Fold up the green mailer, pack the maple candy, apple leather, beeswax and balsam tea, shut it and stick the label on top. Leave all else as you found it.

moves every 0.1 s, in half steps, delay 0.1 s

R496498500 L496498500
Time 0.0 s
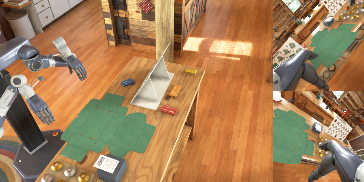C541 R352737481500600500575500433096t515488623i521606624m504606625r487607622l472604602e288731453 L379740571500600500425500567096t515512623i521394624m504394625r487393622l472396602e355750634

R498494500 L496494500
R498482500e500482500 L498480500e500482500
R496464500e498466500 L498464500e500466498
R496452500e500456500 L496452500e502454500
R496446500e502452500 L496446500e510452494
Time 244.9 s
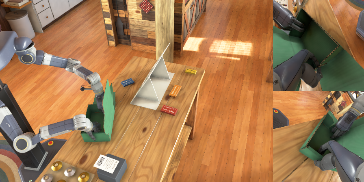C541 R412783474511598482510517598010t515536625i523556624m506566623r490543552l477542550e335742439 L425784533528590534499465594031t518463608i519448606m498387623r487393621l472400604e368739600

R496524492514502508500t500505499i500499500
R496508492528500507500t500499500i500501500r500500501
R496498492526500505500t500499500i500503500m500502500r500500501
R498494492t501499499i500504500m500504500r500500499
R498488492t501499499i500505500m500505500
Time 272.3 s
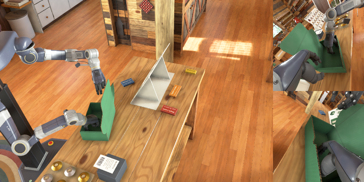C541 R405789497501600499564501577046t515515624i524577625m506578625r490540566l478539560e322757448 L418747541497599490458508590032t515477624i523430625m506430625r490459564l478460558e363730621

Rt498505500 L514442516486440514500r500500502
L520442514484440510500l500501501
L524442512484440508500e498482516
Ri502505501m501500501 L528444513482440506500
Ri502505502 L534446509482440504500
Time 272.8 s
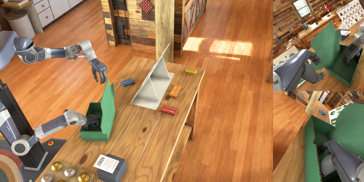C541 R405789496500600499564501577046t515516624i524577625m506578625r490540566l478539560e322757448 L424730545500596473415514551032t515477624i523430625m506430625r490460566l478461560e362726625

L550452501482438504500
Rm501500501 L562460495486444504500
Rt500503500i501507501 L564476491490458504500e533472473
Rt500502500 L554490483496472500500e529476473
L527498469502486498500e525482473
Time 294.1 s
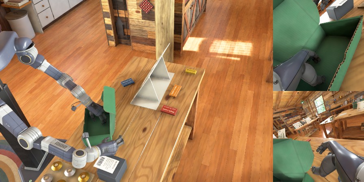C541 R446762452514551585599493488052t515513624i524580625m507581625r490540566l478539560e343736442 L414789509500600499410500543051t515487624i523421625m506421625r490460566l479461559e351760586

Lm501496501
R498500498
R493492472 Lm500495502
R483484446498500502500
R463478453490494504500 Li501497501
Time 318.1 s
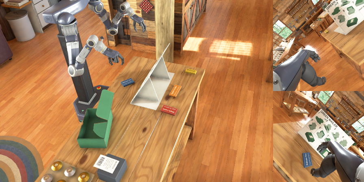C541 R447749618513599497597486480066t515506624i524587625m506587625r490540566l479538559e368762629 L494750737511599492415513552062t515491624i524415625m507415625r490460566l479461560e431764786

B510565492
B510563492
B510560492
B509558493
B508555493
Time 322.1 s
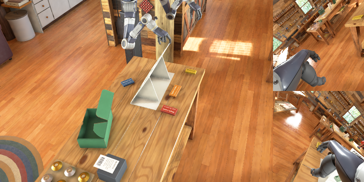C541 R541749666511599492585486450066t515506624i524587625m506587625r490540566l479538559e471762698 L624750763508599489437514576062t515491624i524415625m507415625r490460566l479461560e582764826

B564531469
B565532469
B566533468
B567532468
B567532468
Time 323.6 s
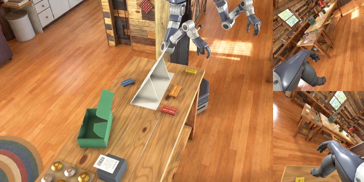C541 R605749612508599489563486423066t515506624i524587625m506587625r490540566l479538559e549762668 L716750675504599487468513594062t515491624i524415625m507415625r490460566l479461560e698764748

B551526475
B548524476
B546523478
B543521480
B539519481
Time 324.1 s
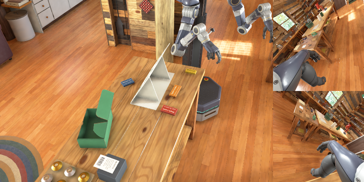C541 R617749595507599488555486418066t515506624i524587625m506587625r490540566l479538559e567762656 L734750647503599487476513596062t515491624i524415625m507415625r490460566l479461560e722764723

B535518482
B532516484
B528514487
B524512489
B520511490
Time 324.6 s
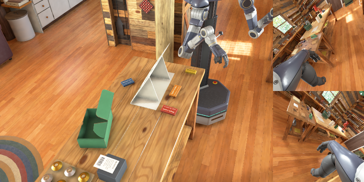C541 R625749583506599488550486415066t515506624i524587625m506587625r490540566l479538559e577762648 L744750628502599487482513597062t515491624i524415625m507415625r490460566l479461560e737764705

B517509492
B513506494
B508504496
B504502498
hold
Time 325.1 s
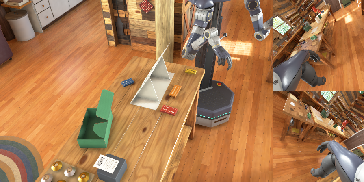C541 R628750578506599488548486413066t515506624i524587625m506587625r490540566l479538559e581762644 L748750620501599487484513598062t515491624i524415625m507415625r490460566l479461560e742764699

hold
hold
hold
R496500498500502500500
R470502487500508500500t500491500i500509500m500509500
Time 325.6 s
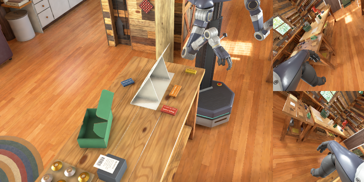C541 R627749578506599488548486413066t515506624i524587625m506587625r490540566l479538559e581762644 L748750620502599487484514598062t515491624i524415625m507415625r490460566l479461560e742764699

R441506473502516500500t500484500i499513501m500516501
R415510458504524500500
R401512448504528500500i500507499m500508500
R395512446504530500500i500503499e476488498
R395510446502530500500e472484493
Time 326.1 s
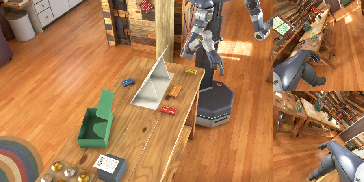C541 R608752567504599490530489405096t515491624i524601626m506603626r490540566l479538559e577761645 L748750620502599487485514598062t515491624i524415625m507415625r490460566l479461560e742764699

R395510448502530500500e474482489
R395512448504530500500e476480486
R395512446504532500500e476478482
R395512446502532500500e476476478
R397510448502530502500e477472474
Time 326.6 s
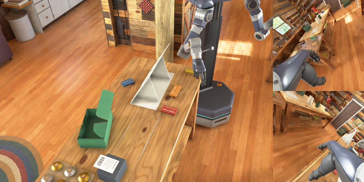C541 R579756552502600493501493400096t515491624i523600626m506604625r490540566l479538559e570755640 L748750620502599487484514598062t515491624i524415625m507415625r490460566l479461560e742764699

R397510448502530502500e479466470
R397510446502530502500e479462468
R397512446502530500500
R397512446504530500500
R399512446504530502500
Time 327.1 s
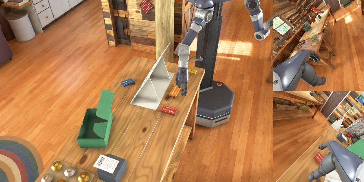C541 R550759536501600497473497404096t515491624i523600626m506604625r490540566l479538559e564743630 L748750620502599487485514598062t515491624i524415625m507415625r490460566l479461560e741764699

R401522448502530502500
R413536454500526502500
R449548473500516502500
R482550492
R500530500
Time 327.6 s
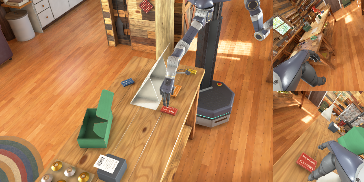C541 R529769525501600500453500411096t515491624i523600626m506604625r490540566l479538559e564734621 L748750620502599487485514598062t515491624i524415625m507415625r490460566l479461560e741764699

R504508502
hold
hold
R504528502500502500500t500506501i500500499m500496500
R504556500500504500500i500499500m500495500
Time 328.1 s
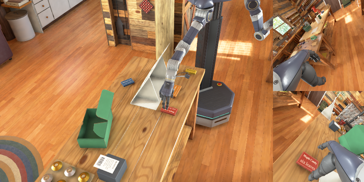C541 R529772524500600499453499412096t515491624i523600626m506603625r490540566l479538559e565736622 L748750620502599487485514598062t515491624i524415625m507415625r490460566l479461560e741764699

R504562500t500506500i500500499m500495500
R504552502t500504500m500495500
R502540504t500503500i501504498m500495500
R500526502t500504500i501504498m500495500e500502502
R500516502t500504500i501508498m500495500e498500500
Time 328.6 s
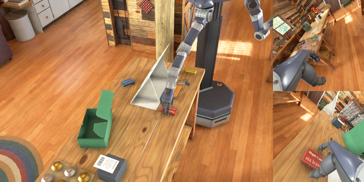C541 R529787524500600499452499412081t515499625i523596627m506595625r490540566l479538559e567739622 L748750620502599487485513598062t515491624i524415625m507415625r490460566l479461560e742764699

R500508502m500495500
R502502502t500503500i500507498m500495500
Rt500503500m500495500
Rt500503500m500495500
Rt500503500m500495500
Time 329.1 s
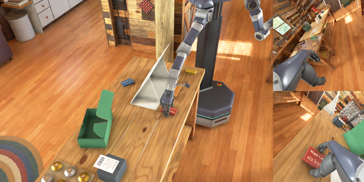C541 R529789524500600499452499412076t515505625i524604625m506587625r490540566l479538559e567739622 L748750620502599487485514598062t515491624i524415625m507415625r490460566l479461560e742764699

Rt500503500m500495500
Rt500503500m500495500
Rt500503500m500495500
Rt500503500m500495500
Rt500503500m500495500
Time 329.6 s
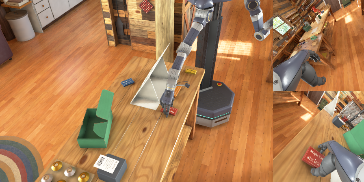C541 R529789524500600499452499412068t515509625i524604625m506580625r490540566l479538559e567739622 L748750620502599487485514598062t515491624i524415625m507415625r490460566l479461560e742764699

Rt500503500m500499500
Rt500502500i500499501m500499500l500501500
Rt500507500i500496502m500496499r500500498l500501499
Rt500513499i500493502m500493498r500500497l500500497
Rm500493498l501500497
Rt500513499i500495501m500491498r500500497
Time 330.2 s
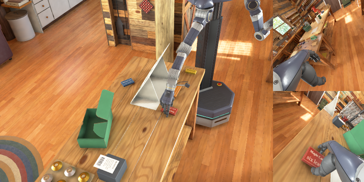C541 R529789524500600499452499412061t516512625i524598627m506578625r490540564l479539557e567739622 L748750620502599487485514598062t515491624i524415625m507415625r490460566l479461560e742764699

Ri500498500m500490498r500500497l501501498
Ri500499500l500500498
Ri500502499m500489497r500500497l500500498
Rt499512498i500504499m500488497l500500498
hold
Rr500501498l500501498
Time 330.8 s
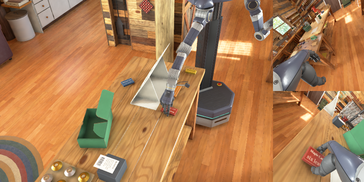C541 R529789524500600499452499412057t516513624i523591628m506579625r490540559l479540553e567739622 L748750620502599487484513598062t515491624i524415625m507415625r490460566l479461560e742764699

hold
R500496502
R500492502t499512499r500501499l500501499
R502490502
R502490502t499511499i500503499m500489498r499501499l500501499
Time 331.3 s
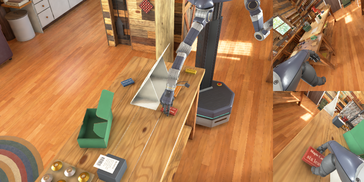C541 R529788524500600499452499412057t516513624i523591628m507579625r490541557l478541551e567739622 L748750620502599487485513598062t515491624i524415625m507415625r490460566l479461560e742764699

R500486502
R500478502
R500468502r500501499
R502466504
R502476502
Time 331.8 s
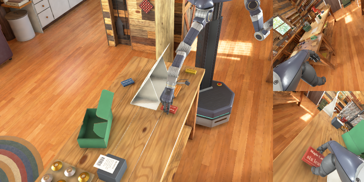C541 R529783524500600499452499412056t516513624i523590628m507579626r490542556l478542551e566738622 L748750620502599487485513598062t515491624i524415625m507415625r490460566l479461560e742764699

hold
R502496502
hold
R500492504 L502500504
R502462504 L508500508
R510432506500498500500 L514500510
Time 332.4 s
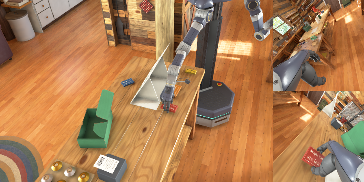C541 R529781525500600499452500412056t516513624i523590628m507579626r490543556l478542551e565737622 L748750620502599487485513598062t515491624i524415625m507415625r490460566l479461560e742764699

R542426523498488500500
R575436542496478500500e497536540
R597456556496472500500e505548550
R609472560496470500500e515552548
R613480560498468500500e519550544
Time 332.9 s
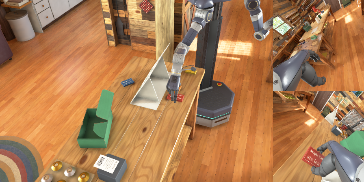C541 R546765534499600496467496406056t515513624i523590628m507579626r490543556l478542551e566747633 L749750621502599487485514598062t515491624i524415625m507415625r490460566l479461560e741764700

R611480560498468498500e521542538
R611480560498468498500e523536534
R611480560498466498500e525532531
R613482560498466500500e525528527
R613482560496468500500e525526525
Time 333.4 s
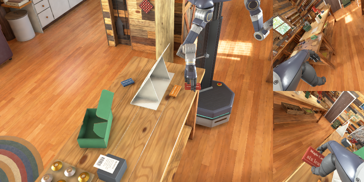C541 R576759550501600492497492400056t515513624i523590628m507579626r490543556l478542551e573757643 L749750621502599487485513598062t515491624i524415625m507415625r490460566l479461560e741764700

R611480562496468498500e524522518
R611480562498468498500e524518512
R611480560498466498500e522514508
R611480560498466498500e520510504
R611482560498468500500e520508498
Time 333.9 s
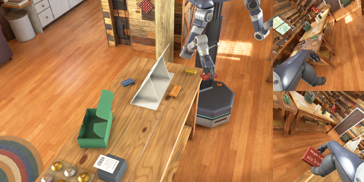C541 R606754567504599489527488404056t515513624i523590628m507579626r490543556l478542551e579762647 L750750621502599487485513598062t515491624i524415625m507415625r490460566l479461560e741764700

R607482558496468500500e518506492
R587484548498474498500e512502490
R561488533498482498500e506500488
R532494519500490498500e504500492
R510498508e502500496
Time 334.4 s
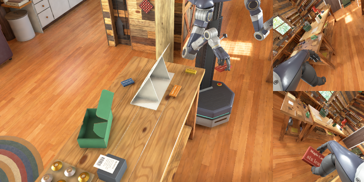C541 R629750579506599487548486413056t516513624i523590628m507579626r490543556l478542551e582763645 L750750621501599487484513598062t515491624i524415625m507415625r490460566l479461560e741764699

Re500498500
hold
B499500499
B495500493
B486499480
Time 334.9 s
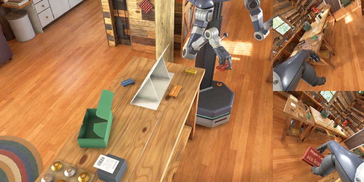C541 R629750580507599488548486413057t515513624i523590628m507579626r490543556l478542551e581763646 L749750621501599487485513598062t515491624i524415625m507415625r490460566l479461560e741764700

B476499466
R494496508498500500500 L496494510498500498500 B466500453
B458500443
B453500435
B450501430
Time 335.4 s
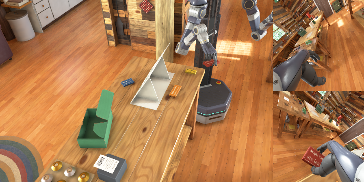C541 R603750602505599487533486407057t515513624i523590628m507579626r490543556l478542551e566763679 L729750623500599486501514599062t515491624i524415625m507415625r490460566l479461560e732764702

B449501428
B450501429
B453501433
R502498500 B458500440
B464500450
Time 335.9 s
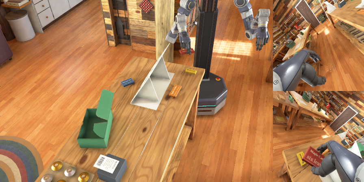C541 R571750644501599486507486401057t515513624i523590628m507579626r490543556l478542551e556763727 L698750631496599486527514595062t515491624i524415625m507415625r490460566l479461560e722764706

B473500462
B483500475
B493499489
B503497492
B514492482
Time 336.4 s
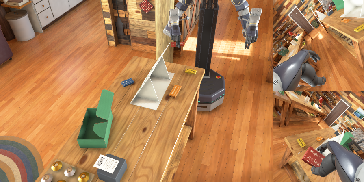C541 R561750663500599486497486401057t515513624i523590628m507579626r490543556l478542551e554763743 L686750637495599487537514592062t515491624i524415625m507415625r490460566l479461560e719764707

B523486467
Rt500512499m499488497 L492500498 B532480454
B539475444
B544471436
B547468430
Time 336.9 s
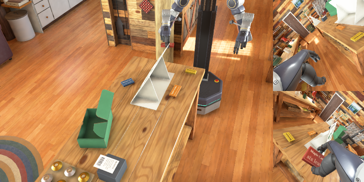C541 R533750664497599486481486403057t516513624i523590628m506578626r490543556l478542551e537763745 L653750618492599488551514585062t515491624i524415625m507415625r490460566l479461560e692764680

B548467427
B547468429
B544470433
B540473440
B534478450
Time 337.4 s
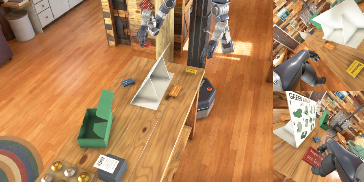C541 R488750677494599488456486411057t516513624i523590628m506578626r490543556l478542551e515763754 L591750601490599491572514568062t515491624i524415625m507415625r490460566l479461560e648764651

B526484462
B517490475
B508496489
hold
hold
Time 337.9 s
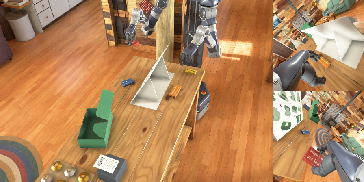C541 R472750685493599488447486416057t516513624i523590628m506578626r490543556l478542551e508763758 L567750599489599492579514560062t515491624i524415625m507415625r490460566l479461560e632764645

hold
hold
hold
hold
hold
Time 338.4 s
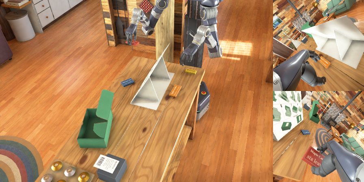C541 R473750685493599488447486416057t516513624i523590628m506578626r490543556l478542551e508763758 L567750599489599492579514560062t515491624i524415625m507415625r490460566l479461560e632764644

Rt498511499
hold
Ri498503499
Ri499503499
Rt500512499
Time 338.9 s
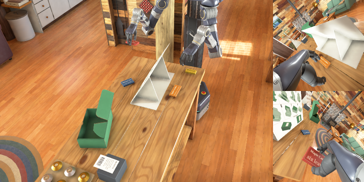C541 R473750685493599488447486416056t515513624i521589628m506578626r490543556l478542551e508763758 L567750599489599492579514560062t515491624i524415625m507415625r490460566l479461560e632764644

Ri501503499
hold
hold
Ri500503500
hold
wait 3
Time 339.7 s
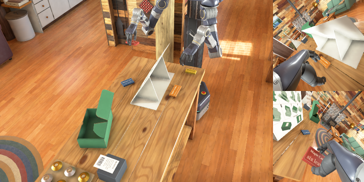C541 R473750685493599488447486416057t515513624i522591628m506578626r490543556l478542551e508763758 L567750599489599492579514560062t515491624i524415625m507415625r490460566l479461560e632764644

hold
hold
R500500502
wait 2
R502498502
L500500500500502500500t500503500i500497500m500497500
L492504490500514498500t500511500i500489500m500489500
L482508478500528498500t500514500i500486500m500486500
L475512465500540496500
L469516457500550494500
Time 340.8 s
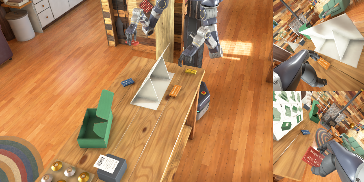C541 R473750685493599488447486416057t515513624i522591628m506578626r490543556l478542551e508763758 L564751596489599493587512548086t515503624i524402625m507403625r490460566l479461560e633761639

L467518455500554494500
L467518455500554494500
L467518457500554494500
L465518457500554496500
L465518457498552496500
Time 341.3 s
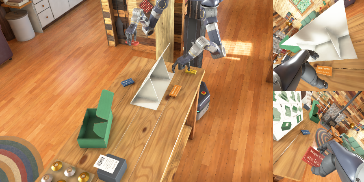C541 R473750685492599488447486416057t515513624i522591628m506578626r490543556l478542551e508763758 L555757583494600499600506499091t515506624i524400625m507400625r490460566l479461560e629749622

L467520455498552496500
L467530457500552494500
L469544461500548494500
L482552478498530498500
L496552494498510500500
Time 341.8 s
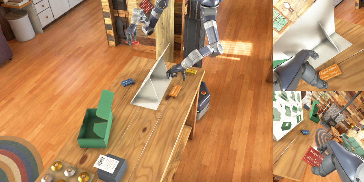C541 R473750685492599488447486416057t515513624i522591628m506578626r490543556l478542551e508763758 L546766572499600501588501453091t515506624i524400625m507400625r490460566l479461560e616735611

L504532502
L504510502
hold
hold
L502528502t500495500i500505500m500503500e504504502
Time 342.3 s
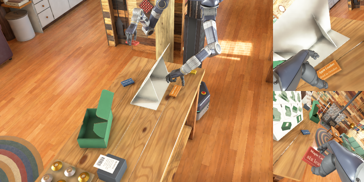C541 R473750685493599488447486416057t515513624i522591628m506578626r490543556l478542551e508763758 L546772571499600500588501452091t515506624i524400625m507400625r490460566l479461560e616737612

L506556504t500494500i500506500m500505500
L506562504t500494500i500506500m500505500
L504554504t500494500i500506500m500505500
L502540502t500494500i500506500m500505500
L500530502t500494500i500506500m500505500
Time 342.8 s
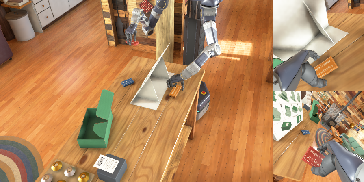C541 R473750685493599488447486416057t515513624i522591628m506578626r490543556l478542551e508763758 L547785572499600501588501452075t515498624i524409625m507407625r490460566l479461560e616741615

L500518502t500494500i500506500m500505500
L502510502t500495500i500506500m500505500
Lt500495500i500506500m500505500
Lt500495500i500505500m500505500
Lt500495500i500505500m500505500
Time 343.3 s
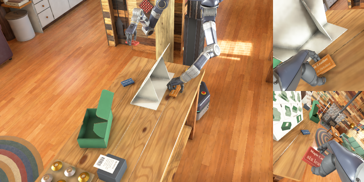C541 R473750685493599488447486416057t515513624i522591628m506578626r490543556l478542551e508763758 L547789572499600500588501452058t515490624i524418625m506415625r490460566l479461560e616742615

Lt500496500i500505500m500505500
Lt500496500i500505500m500505500
Lt500496500i500505500m500505500
Lt500496500i500500501m500505500
Lt501500500i500499500m500505500
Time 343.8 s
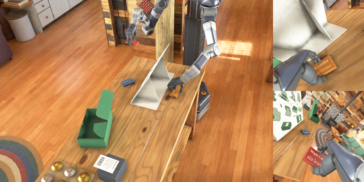C541 R473750685493599488447486416057t515513624i522591628m506578626r490543556l478542551e508763758 L547789572499600500588501452048t515487624i524424625m506422625r490460566l479461560e616742615

Lm500505500
Lt501495499i500504499m500502499
Lt500488499i499507499m500503499r500500497l500500498
Lt500483498i499508499m500505498l501500497
Lr500500497
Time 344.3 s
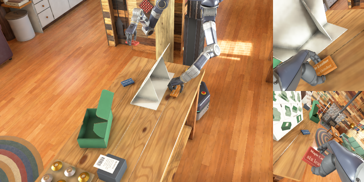C541 R473750685493599488447486416057t515513624i522591628m506578626r490543556l478542551e508763758 L547789572499600500588501452046t515486624i524425625m506424625r490460564l479461558e616742615

Lt501484498i499508499m500507498r500500497l501499497
L500494502r500500497
R494498502 L500464502r500500497l500500498
R488498502 L502430502r500500497l500500498
L506402508500490502500
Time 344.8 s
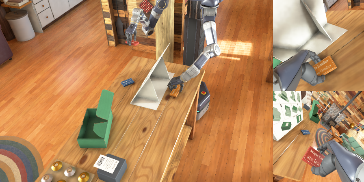C541 R472750685493599488447486416057t515513624i522591628m506578626r490543556l478542551e508763758 L547784572499600500588501452045t515485624i523425625m507425625r490460560l479460554e617740614

L514392520500478502500i500508499r500499498l500499498e534496497
L525414535500462504500
L533444547500446506500
L537462553502438508500r499499499l500499499
L537464555502438508500
